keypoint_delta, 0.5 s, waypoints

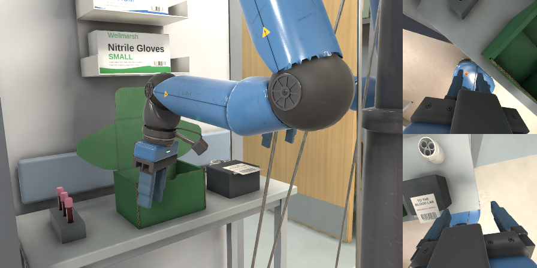R 231 193 994, -12 98 17, 82 0 58, 94. L -113 241 656, -19 98 5, 41 4 91, 32. Base. Camera 333, 0 16 99, 100 3 0

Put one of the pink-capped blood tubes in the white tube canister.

R500500500 L353465512478495507493498502 B500500500
